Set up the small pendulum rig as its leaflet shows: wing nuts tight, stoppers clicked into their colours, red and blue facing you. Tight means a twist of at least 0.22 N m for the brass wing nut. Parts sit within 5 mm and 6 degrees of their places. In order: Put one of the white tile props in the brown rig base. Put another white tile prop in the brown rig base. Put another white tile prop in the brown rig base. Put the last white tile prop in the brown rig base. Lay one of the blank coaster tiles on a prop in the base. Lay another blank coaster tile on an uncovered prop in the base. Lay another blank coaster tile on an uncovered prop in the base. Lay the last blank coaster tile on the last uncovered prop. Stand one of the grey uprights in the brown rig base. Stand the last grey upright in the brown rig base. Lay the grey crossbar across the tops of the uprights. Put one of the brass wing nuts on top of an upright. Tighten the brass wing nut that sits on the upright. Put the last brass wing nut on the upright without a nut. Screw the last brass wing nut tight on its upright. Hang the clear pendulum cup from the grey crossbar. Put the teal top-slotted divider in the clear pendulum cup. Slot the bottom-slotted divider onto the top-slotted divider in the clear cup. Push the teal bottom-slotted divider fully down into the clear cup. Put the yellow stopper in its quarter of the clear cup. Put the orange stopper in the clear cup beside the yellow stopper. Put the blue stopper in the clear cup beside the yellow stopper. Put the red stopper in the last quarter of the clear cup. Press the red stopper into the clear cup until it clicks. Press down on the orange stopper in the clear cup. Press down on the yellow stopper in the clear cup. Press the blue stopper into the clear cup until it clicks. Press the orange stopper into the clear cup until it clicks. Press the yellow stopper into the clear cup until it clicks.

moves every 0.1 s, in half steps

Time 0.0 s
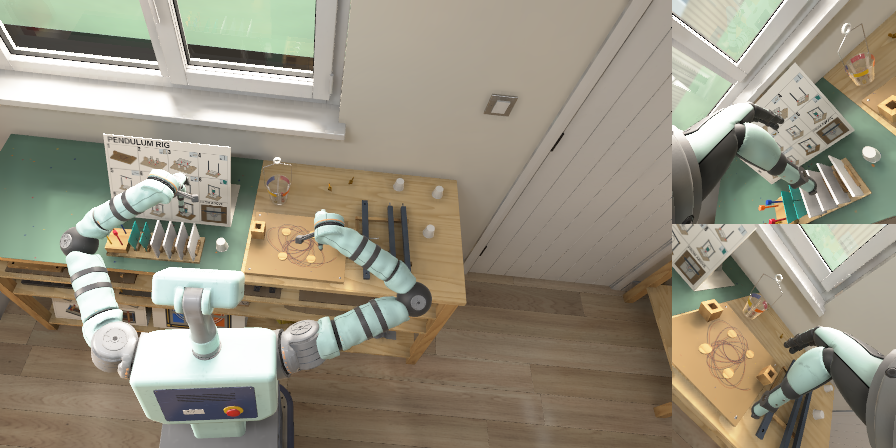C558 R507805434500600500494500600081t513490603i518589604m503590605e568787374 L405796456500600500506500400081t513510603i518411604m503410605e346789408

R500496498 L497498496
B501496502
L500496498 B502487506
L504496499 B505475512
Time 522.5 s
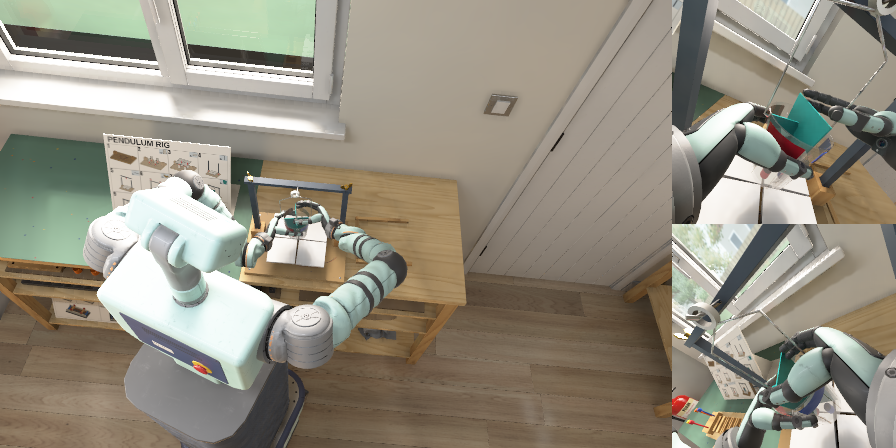C558 R489819460401513506508518598060t513503605i520576605m505575606e546761383 L488835459594525523523500403073t515498606i518412603m504414604e413768443

R477494497m504500503 L508498497
R483494496m504500502 L506498497
R489494496m503500501 L504498497
R493494497 L502498498
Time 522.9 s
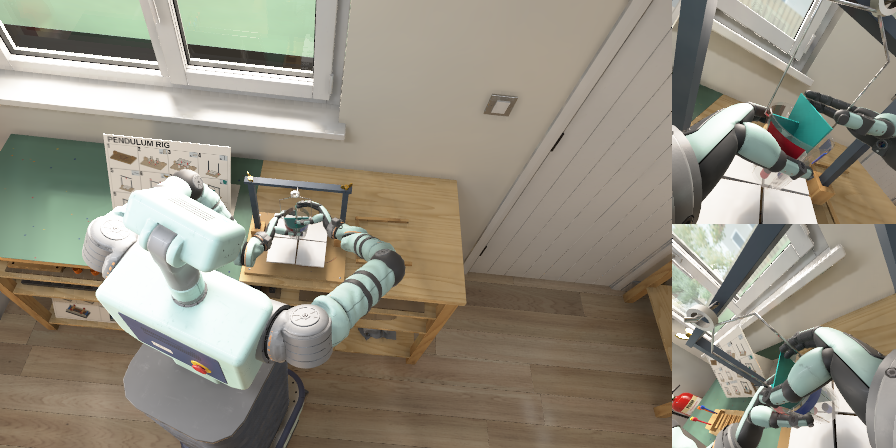C558 R490819460401512503506518598060t513503605i520576605m507576608e546762384 L488835459595525521521500402073t515498606i519412603m505414604e413768443

R500496498m501500500 L500498498
R504498499m501500499 L500498498500504500500
R508498499
Rm500500498 L498498500
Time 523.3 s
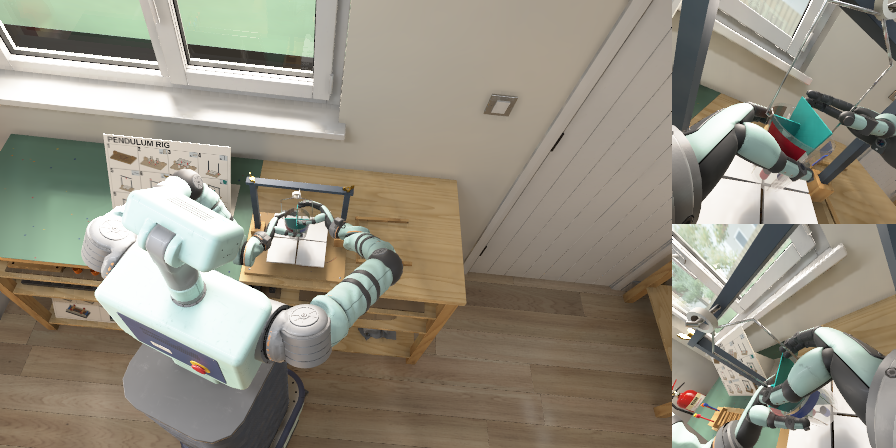C558 R492819460401511501503518598060t513503605i520576605m508575607e545762384 L488835459595525519520500402073t515500606i519414604m505416604e414767444

Rm498500498
Rm497500499 L498496498
hold
Lt502458496i500525503m500523499
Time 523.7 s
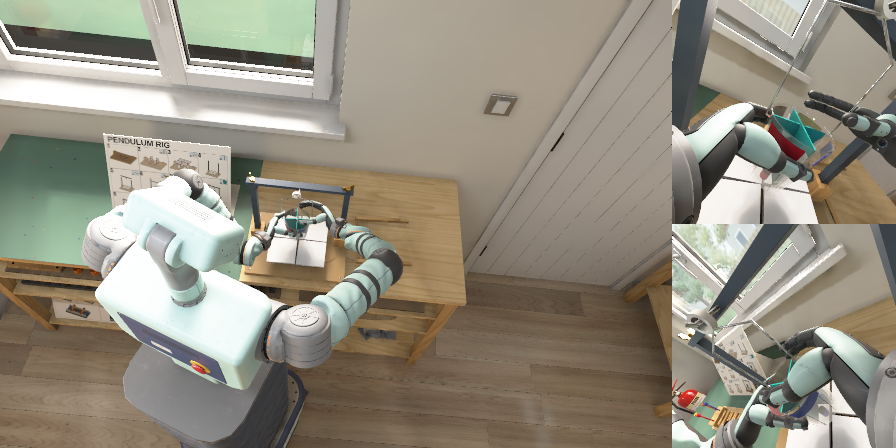C558 R492819460401511501503518598060t513503605i520576605m506575605e545762384 L488836459595525519519500402073t514500606i519414604m505416604e414767444

hold
R500498498
hold
hold
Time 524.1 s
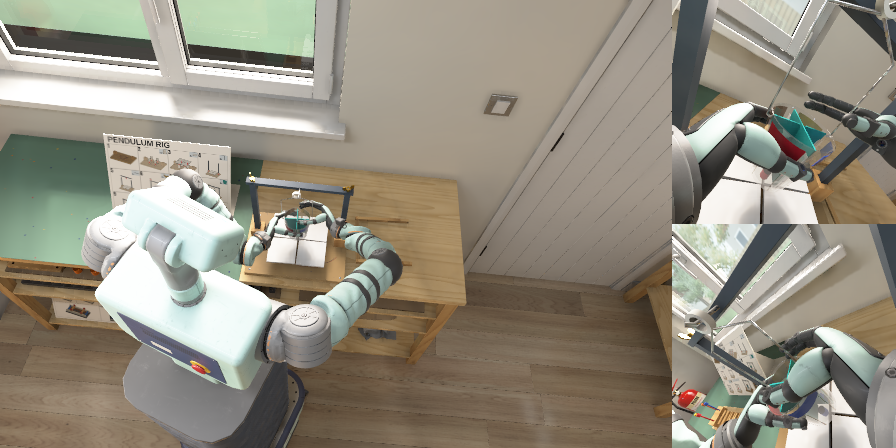C558 R492819460401511501503518598060t513503605i520576605m505575605e545762384 L488835459595525518519500402073t514500606i519414604m505416605e414767444

R511492490505506495500 L500498498500502500500
R522490485511514490500 L500498498500504502500t503458496i499525502
R526490482513518490500 L501498496498506502500e496498503
R526492482511518490500 L501498496498506502500e492500501
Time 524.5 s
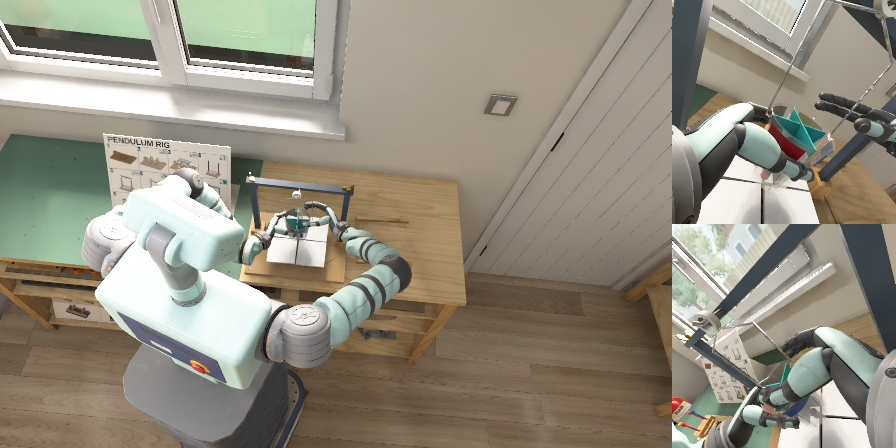C558 R496818458402516511512511599060t513503605i520576605m505575605e551762378 L488836459595526516516499401073t515500606i519414604m505416605e413767444

R525490480511516490500 L500498498
R523490480513516490500 L500500498500504500500
R523492476515518490500 L500502498
R524492472515520490500 L498500498
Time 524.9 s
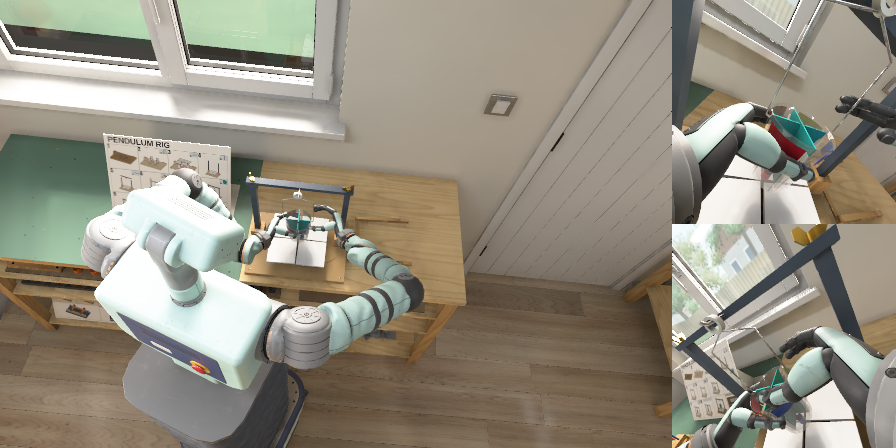C558 R502817454406522525526500597060t513503605i520576605m505575605e558765367 L489837459596526513513499401073t516500606i519414604m505416605e413767444

R524490468515520490500
R522490469513516490500e516528441
R511494480507510495500e508514469
R501496494
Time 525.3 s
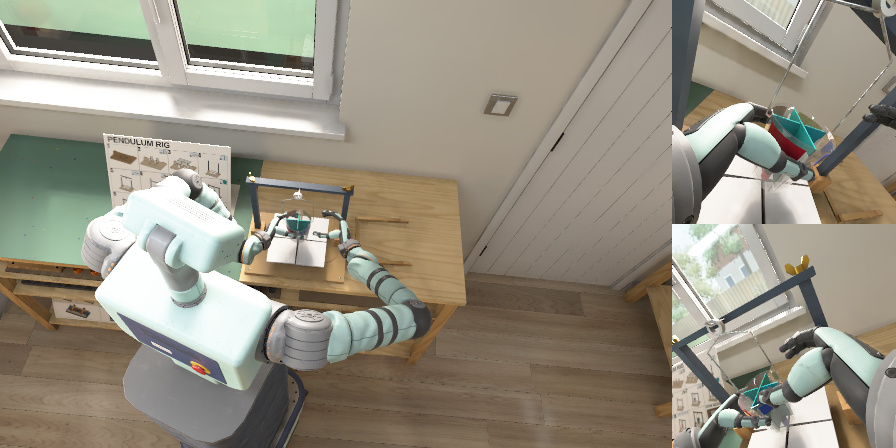C558 R507816449411526538537490592060t513503605i520576605m505575605e562770354 L489837458596527513514499401073t516500606i519414604m505416605e413767444

hold
L498498500
Lt503457495i499524502m500522498
hold
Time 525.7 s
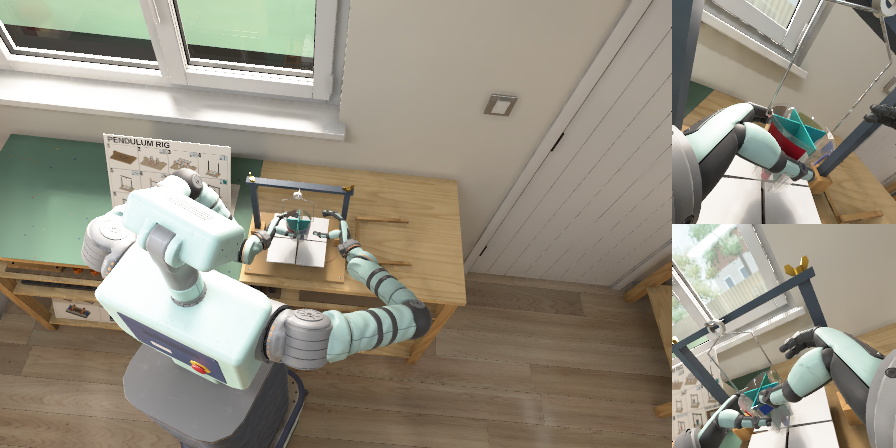C558 R507816449411526539537490592060t513503605i520576605m505575605e562770354 L489837459596527513514499401073t516500606i519414604m505416605e413767444

L497496496
hold
L498496498
Lt500457495
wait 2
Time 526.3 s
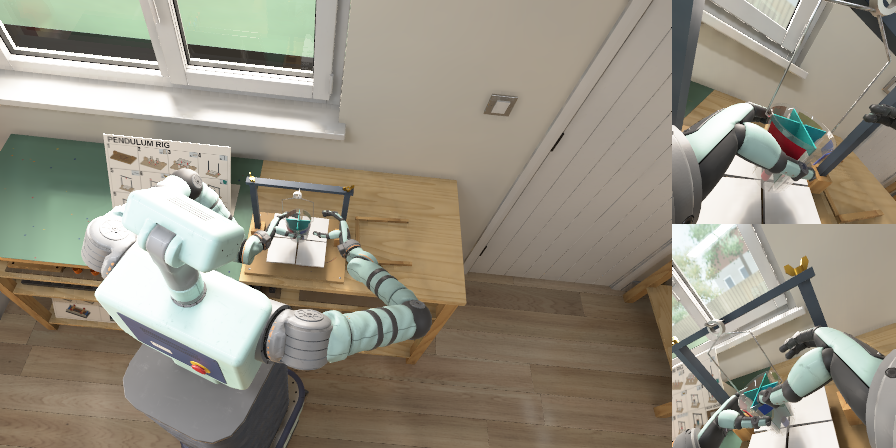C558 R508816449411525539537490592060t513503605i520576605m505575605e562770354 L489837459596527513514499401072t517500606i518414604m505416605e413767444

hold
L498494498500500502500
L498492498
L498492498502500502500
hold
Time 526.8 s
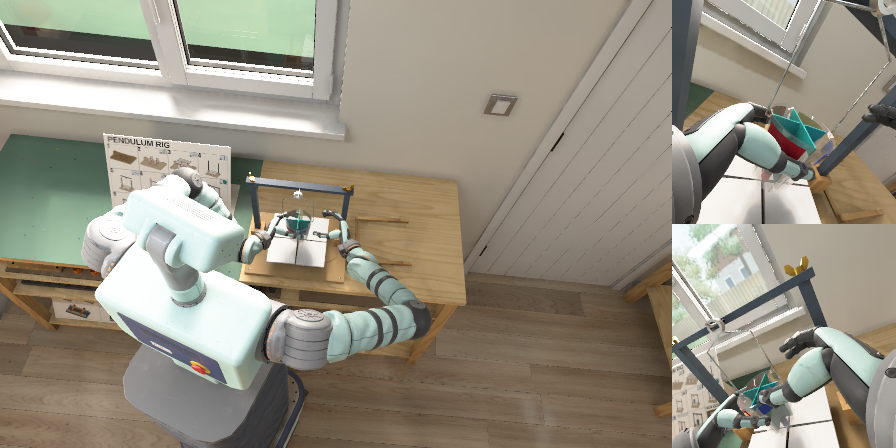C558 R507816449411525539537490592060t513503605i520576605m505575605e562770354 L489836458595528513514500401072t517500606i518414604m505416605e413766444

L498496500
L498500500
hold
hold
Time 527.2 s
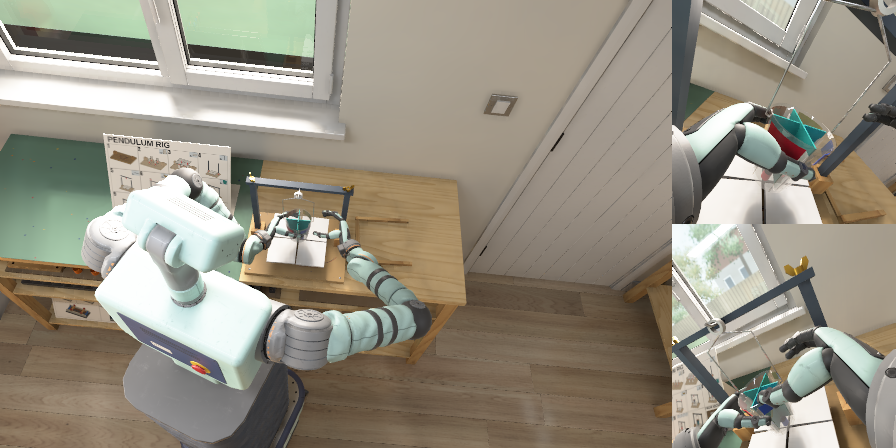C558 R507816449411525539537490592060t513503605i520576605m505575605e562770354 L489837459595528513514500401072t517500606i518414604m505416605e413767444

hold
L498498498
L498500498500500502500t499459497i500522503m500520499
Lt499465498i500519502m500518499
L498498498t499475501i500514503m500513500
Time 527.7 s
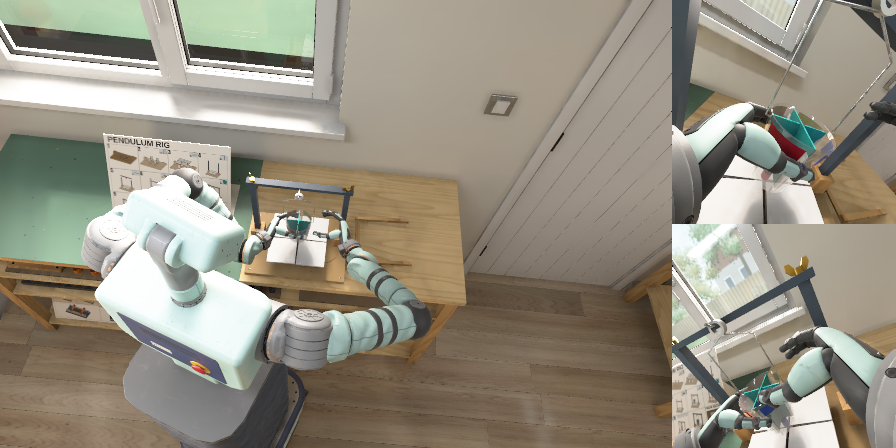C558 R508816449411525539537490592060t513503605i520576605m505575605e562770354 L489837459595529513514500401073t515501606i519414604m505416605e413767444

Lt501491501i500505501m500504500
L498498500t501500500i500499500m500499500
L498498502t501500500m500499500
Lt500498500
Lt500498500i500501500
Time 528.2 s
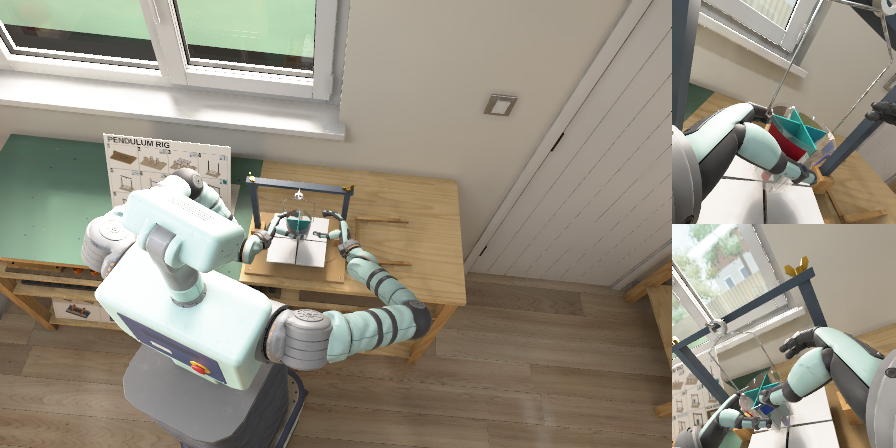C558 R507816449411525539537490592060t513503605i520576605m505575605e562770354 L489837459595529513514501401078t516504605i519412604m505415605e413767444

Lt500501500i499497500m500496500
Lt500502500m500495500
Lt501502500
Li500499500m500499500
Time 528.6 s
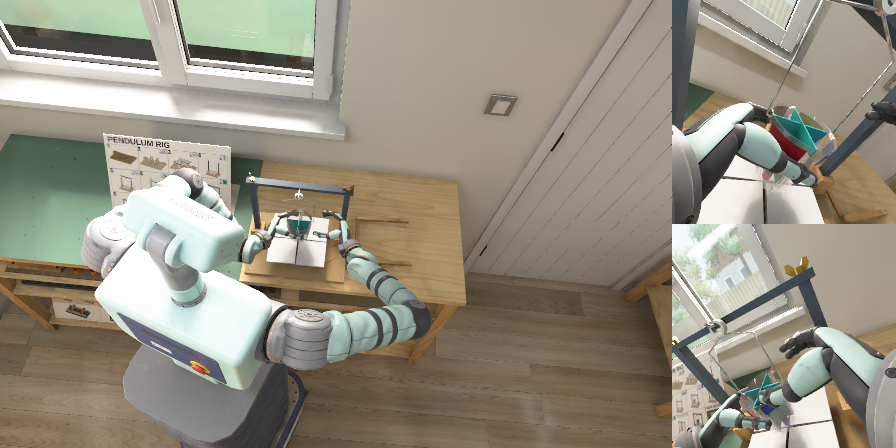C558 R507816449411525539537490592060t513503605i520576605m505575605e562770354 L489837459595529513514500401081t516506605i518408603m505410605e413767444

hold
Li500501500
L496496499t500499500
L494496499
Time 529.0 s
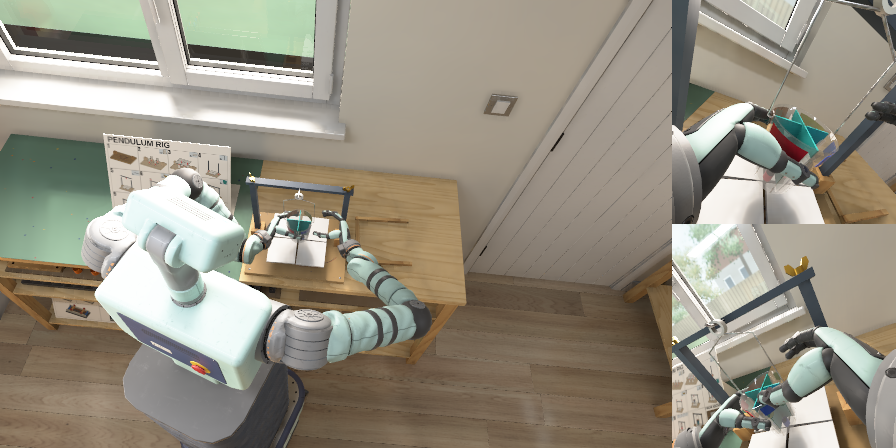C558 R508816449411525539537490592060t513503605i520576605m505575605e562770354 L489837459595529513514500401081t517508604i518409604m505410605e413767444

L492494499t500497501
L490494497
L488494498t501496501
L484492498t501495501
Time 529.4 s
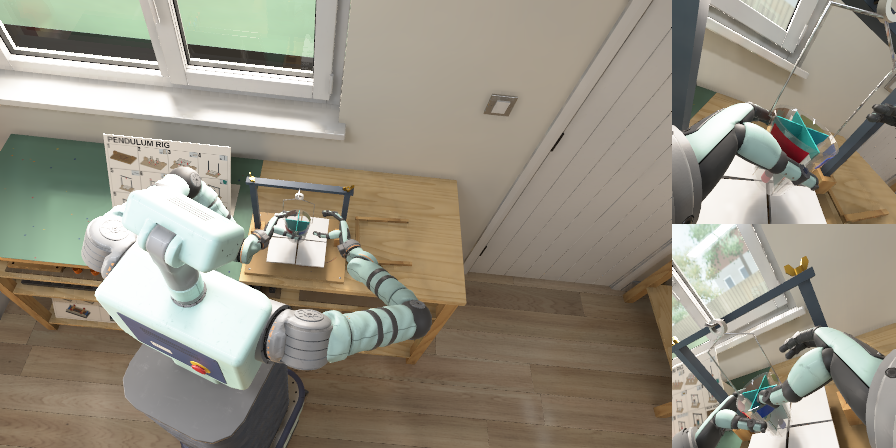C558 R508816449411525539537490592060t513503605i520576605m505575605e562770354 L487837459595529513514500401081t516508604i518410604m505410605e412766445

L481490497
L477490495t501495501i501498499
L475490496i501497499
hold
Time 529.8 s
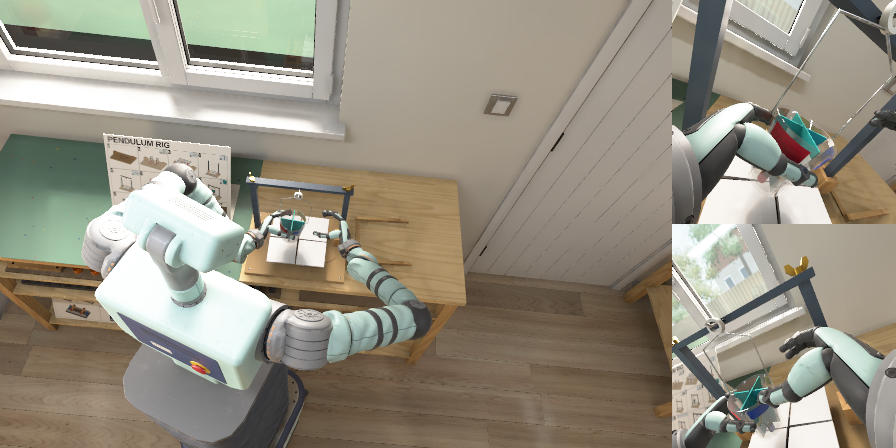C558 R508816449411525539537490592060t513503605i520576605m505575605e562770354 L482835458595529513514500401081t517506605i518409604m505410605e408765446

L494496499
hold
hold
L506498499i500501500
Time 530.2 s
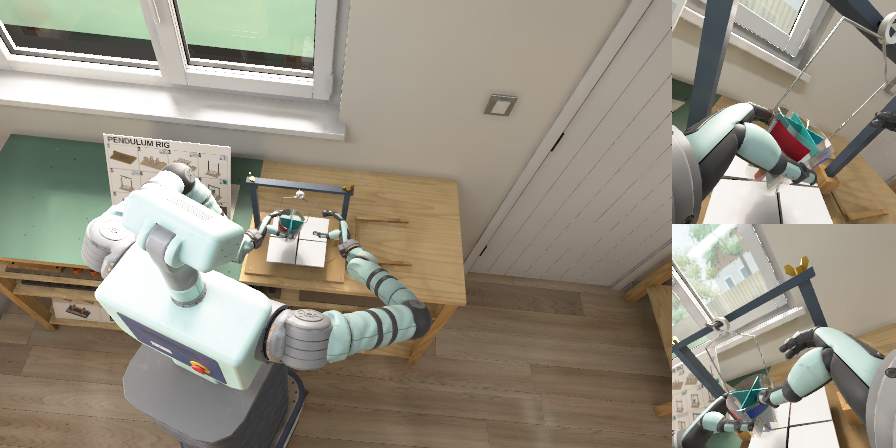C558 R507816449411525539537490592060t513503605i520576605m505575605e562770354 L482835458595529513514500401081t517504605i518407603m505410605e408765446

L512498500t500499500i500502501
L512500500
L512500498t499502500
L512500500t498505499i501502500
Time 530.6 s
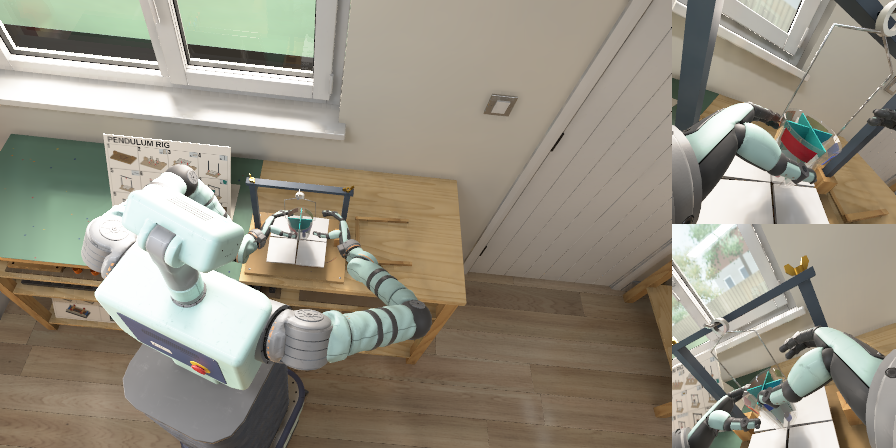C558 R507816449411525539537490592060t513503605i520576605m505575605e562770354 L485836459595529513514500401081t517504605i518408603m505410605e410765446

L512500500t497505499i501502501
L512500500t497504499
L512500500t498503499
hold
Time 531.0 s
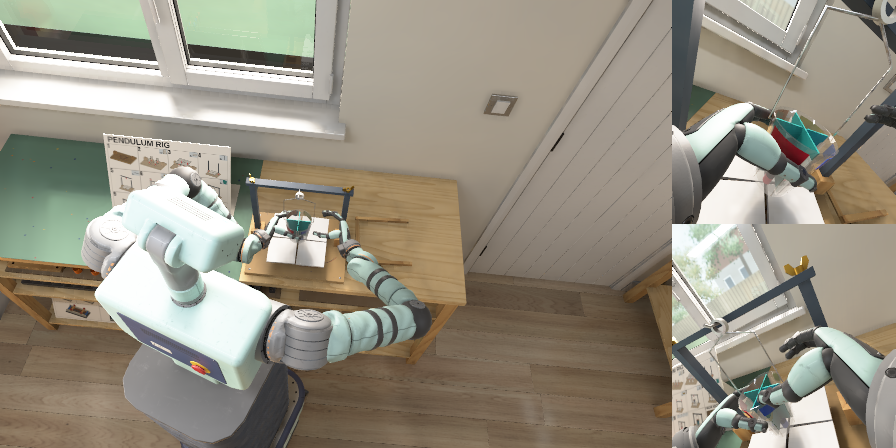C558 R507816449411525539537490592060t513503605i520576605m505575605e562770354 L488836459595529513514500401081t514509604i519410604m505410605e413766444

Li501501500
hold
Lt500501500
hold
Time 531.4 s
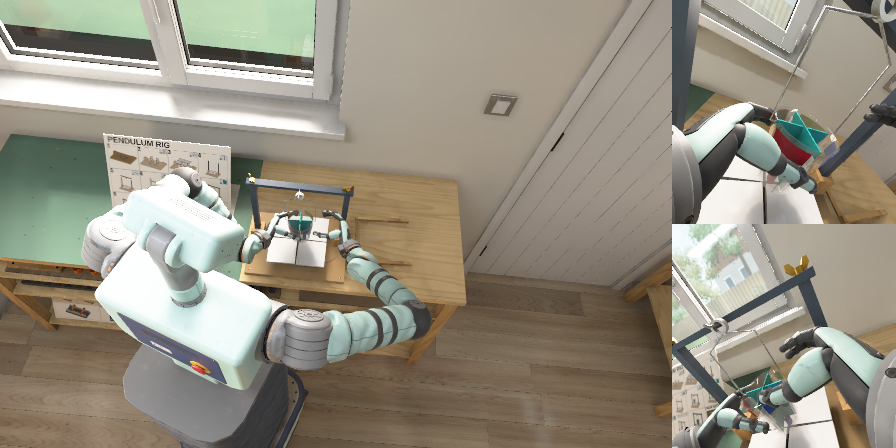C558 R507816449411525539537490592060t513503605i520576605m505575605e562770354 L488836459595529513514500401081t513510603i520411604m505410605e413766444

hold
hold
hold
hold
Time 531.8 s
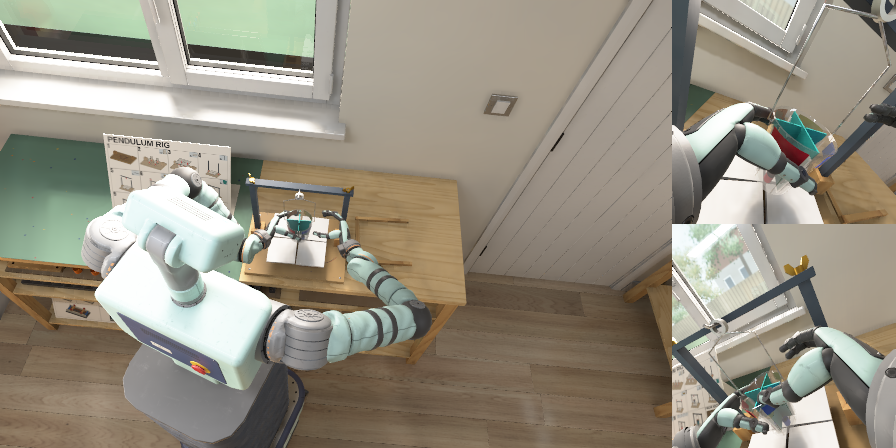C558 R508816449411525539537490592060t513503605i520576605m505575605e562770354 L488836459595529513514500401081t513511603i520411604m505410605e413766444

hold
hold
hold
hold
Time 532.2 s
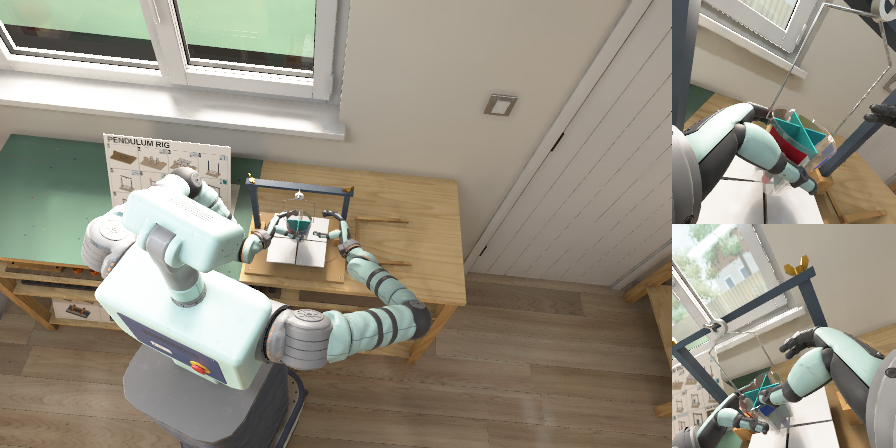C558 R507816449411525539537490592060t513503605i520576605m505575605e562770354 L488836459595529513514500401081t513511603i520411604m505410605e413766444

hold
hold
hold
hold
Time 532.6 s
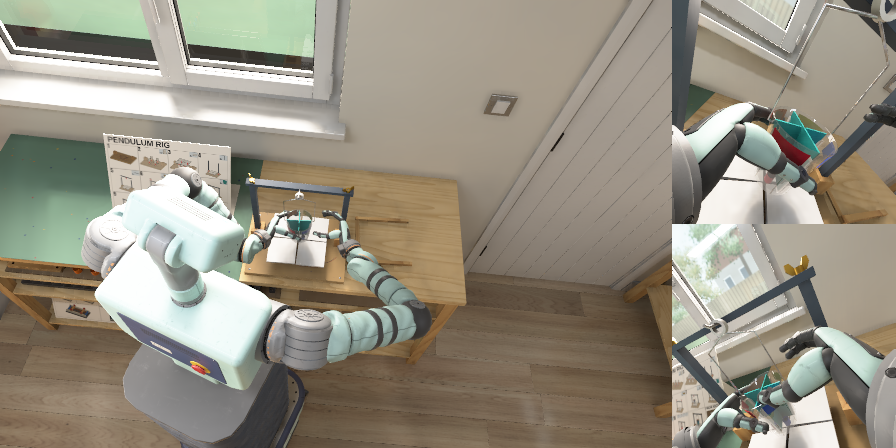C558 R507816449411525539537490592060t513503605i520576605m505575605e562770354 L488836459595529513514500401081t513511603i520411604m505410605e413766444

hold
hold
hold
hold
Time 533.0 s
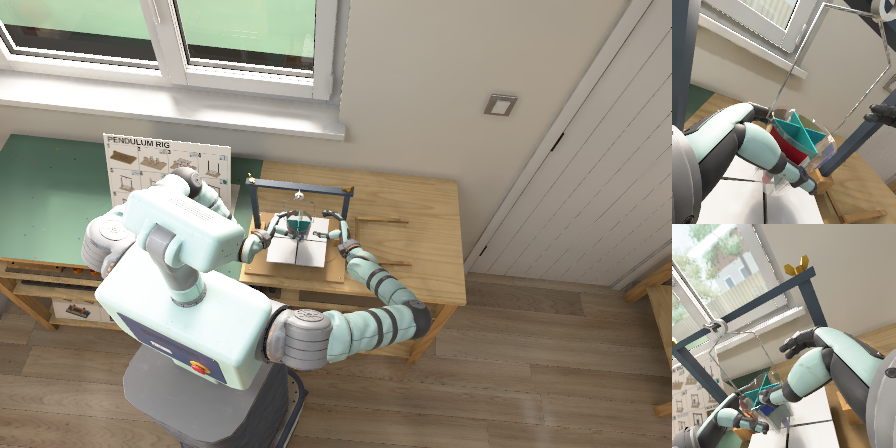C558 R507816449411525539537490592060t513503605i520576605m505575605e562770354 L488836459595529513514500401081t513511603i520411604m505410605e413766444

L494496499
L490494497
L488494498
L488494498
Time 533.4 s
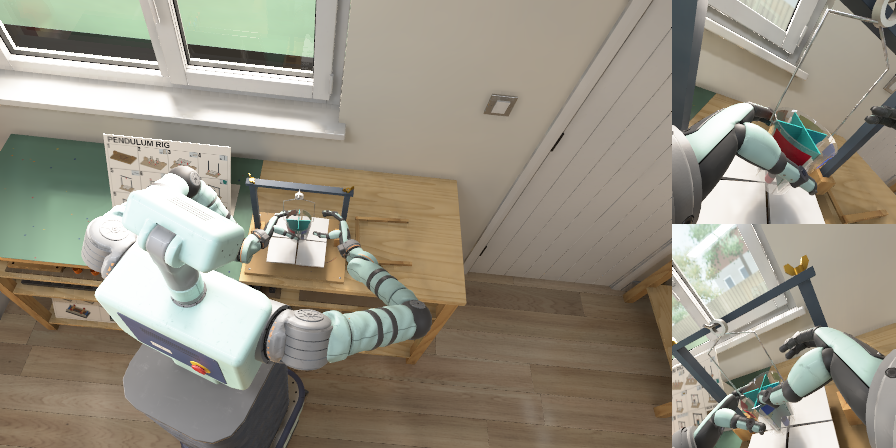C558 R508816449411525539537490592060t513503605i520576605m505575605e562770354 L487836459595529513514500401081t513511603i520411604m505410605e411766445

L484492498
L479490497
L477490495
L477490495
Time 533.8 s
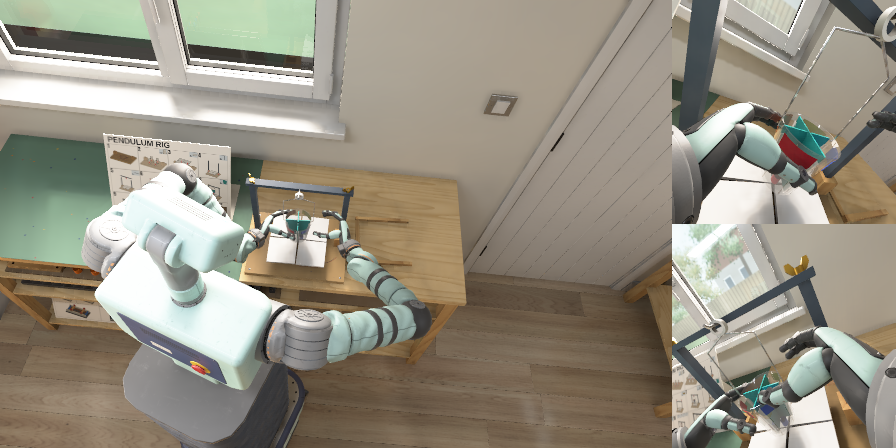C558 R507816449411525539537490592060t513503605i520576605m505575605e562770354 L483835458595529513514500401081t513511603i520411604m505410605e408765446

L484494498
hold
L498498498
hold
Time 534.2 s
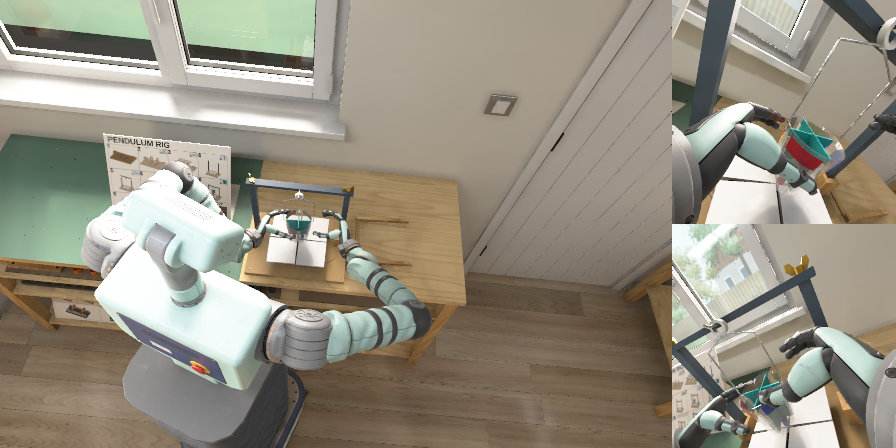C558 R507816449411525539537490592060t513503605i520576605m505575605e562770354 L481834458595529513514500401081t513511603i520411604m505410605e407764447

hold
hold
L488490490499490504500
L479482479497480508500
